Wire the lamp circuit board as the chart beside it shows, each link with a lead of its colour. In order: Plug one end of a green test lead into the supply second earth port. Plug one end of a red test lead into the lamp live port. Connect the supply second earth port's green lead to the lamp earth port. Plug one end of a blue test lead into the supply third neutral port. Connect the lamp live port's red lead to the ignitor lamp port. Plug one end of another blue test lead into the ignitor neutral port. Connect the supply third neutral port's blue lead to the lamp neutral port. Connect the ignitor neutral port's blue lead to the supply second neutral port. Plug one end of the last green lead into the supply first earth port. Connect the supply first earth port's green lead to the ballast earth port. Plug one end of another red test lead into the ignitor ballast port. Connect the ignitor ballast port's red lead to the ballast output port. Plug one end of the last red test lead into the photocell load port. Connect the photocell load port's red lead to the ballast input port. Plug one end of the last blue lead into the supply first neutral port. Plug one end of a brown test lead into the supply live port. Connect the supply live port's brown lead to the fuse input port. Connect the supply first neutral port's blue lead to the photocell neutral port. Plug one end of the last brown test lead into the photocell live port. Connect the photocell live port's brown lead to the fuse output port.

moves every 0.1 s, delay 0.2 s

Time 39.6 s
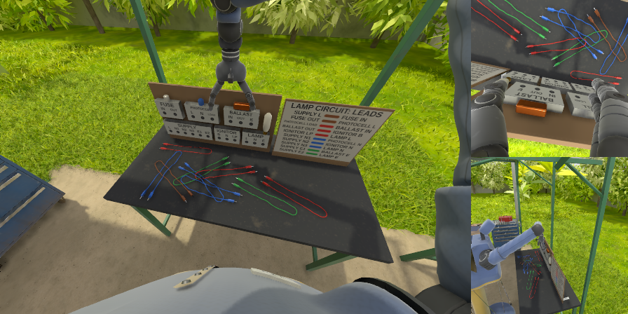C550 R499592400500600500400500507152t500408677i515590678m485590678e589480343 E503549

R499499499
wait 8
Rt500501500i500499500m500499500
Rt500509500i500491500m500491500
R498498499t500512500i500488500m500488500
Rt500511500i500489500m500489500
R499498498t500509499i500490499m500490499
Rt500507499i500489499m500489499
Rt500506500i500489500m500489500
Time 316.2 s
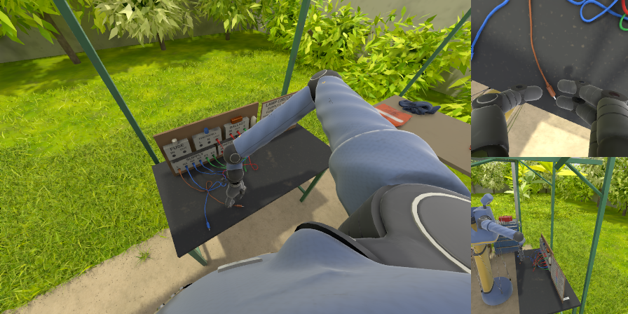C550 R504716349500600500552500585024t500476659i515522660m485523660e588572387 E477549

R507505497500490500500e510505496
R504503497500494500500
hold
hold
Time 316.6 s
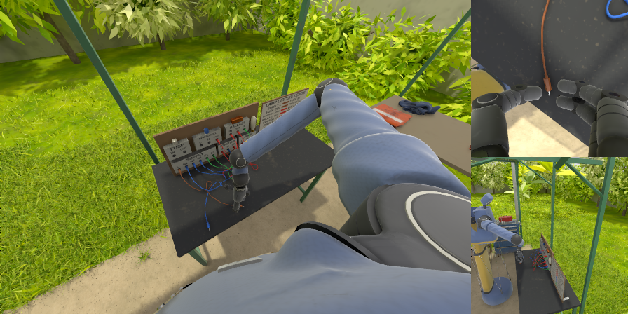C550 R508719348500600500533500594024t500476659i515522660m485523660e591575386 E477549

hold
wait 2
R496505499501498500500
R493512499501497500500
R491516499500497500500
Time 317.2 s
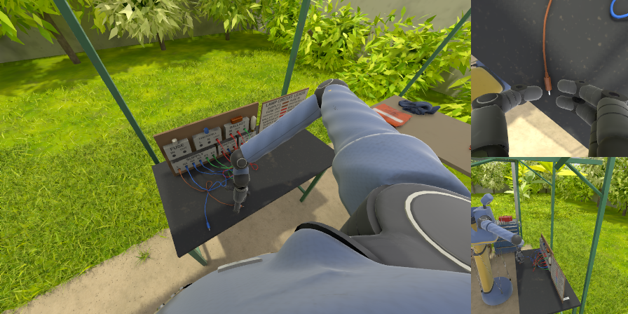C550 R509720347500600500532500595024t500476659i515522660m485523660e591576386 E477549

R492516500500497500500
R495515499
R498513499
R499507499
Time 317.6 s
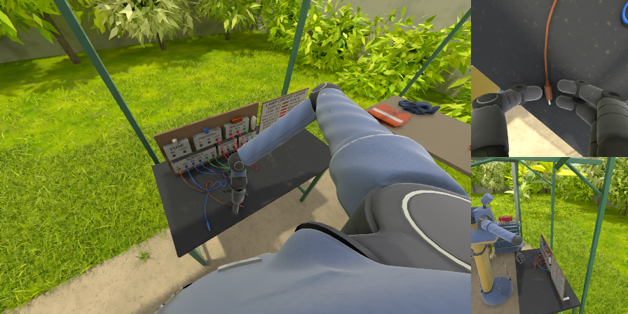C550 R506727348500600500527500596024t500476659i515522660m485523660e587581386 E477549

hold
hold
R500498499t500505500i500495500m500496500
R500496499
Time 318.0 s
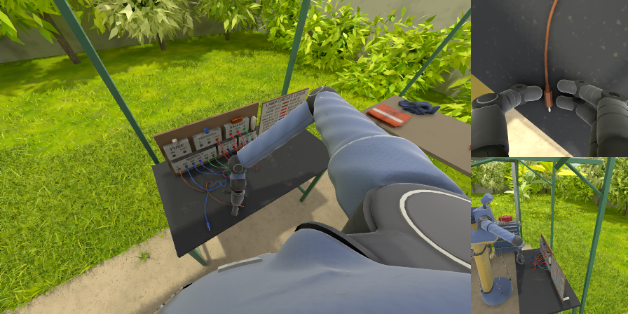C550 R506729348500600500527500596024t500476658i515522660m485523660e587582386 E477549

Rm500495500
Rt500503500i500495500m500495500
Rt500503500i500495500m500496500
Rt500503500m500495500
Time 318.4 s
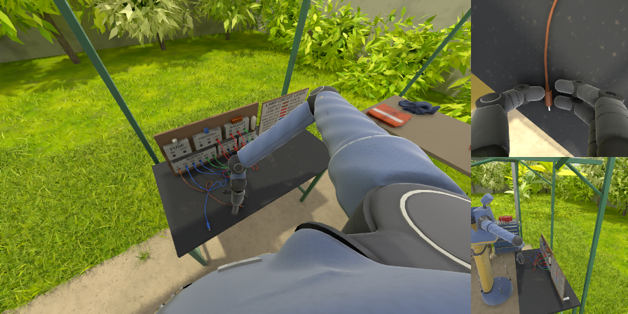C550 R506729348500600500527500596015t500481658i515518660m485518660e587582386 E477549

Rt500503500i500495500m500495500
Rt500504500i500495500
Rt500499500m500501500
Ri500495500m500501500
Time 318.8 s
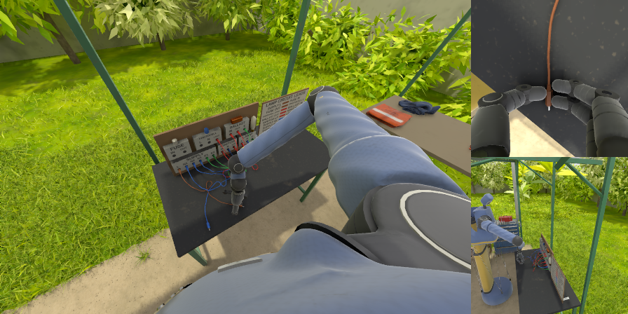C550 R506728348500600500527500596006t500484659i515512660m485513660e587582386 E477549

Rt500502498i500499499m500497499
Rt500504498
R499498499i500500499
hold
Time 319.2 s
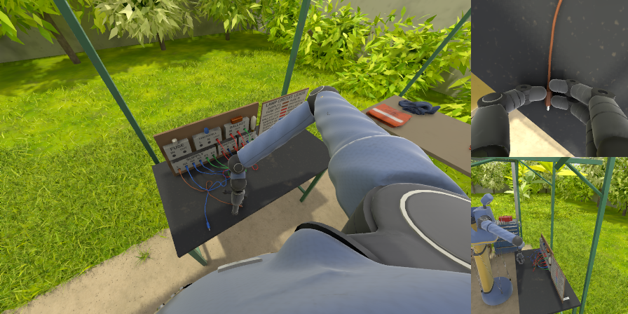C550 R506728348500600500527500596004t500484658i515509660m485513660e587582386 E477549

Ri500497499
R500498498t500503499m500497499
Rt500504498i500497498m500496498
R500497499
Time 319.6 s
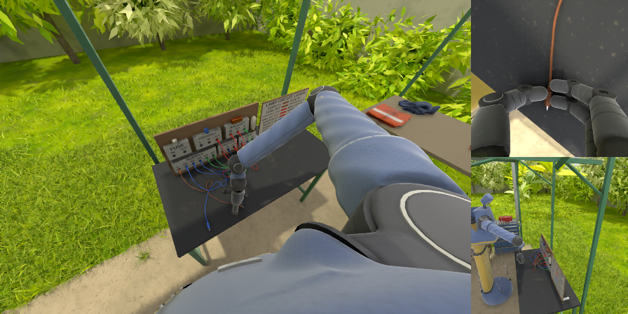C550 R506728348500600500527500596003t500485658i515509660m485512660e587582386 E477549

R499492499t500505498i500496498m500495498
R499484499500501500500i500495498
R499477499500506499500t500506497
R499474499500511499500t500507497i500494497m500494497e504484502
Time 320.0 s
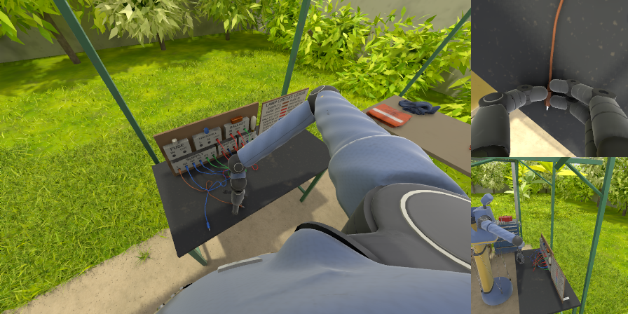C550 R506726347500600500527500596003t500485658i515509660m485512660e588580386 E477549

R494475500500518500500e500485502
R489477503500525500500t500508496i500493496m500493496e497489502
R481478505500532499500
R475476508499536499500
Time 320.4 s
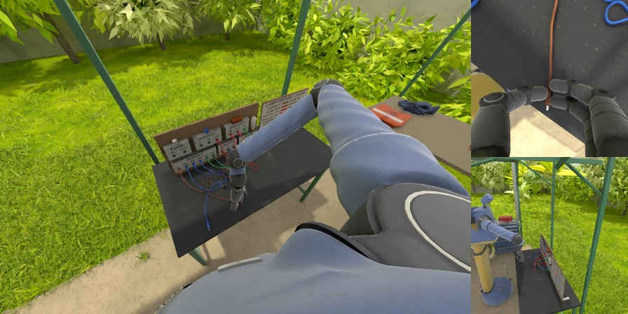C550 R504716348500600500545500589002t500486659i515509660m485512660e587574387 E477549

R470474509499539500500t500509495i500492496m500492496
R469474508500540500500
R469475508500540499500t500510494i500492495m500491495e480490506
R469475509500540499500t500511493m500490495e479488506
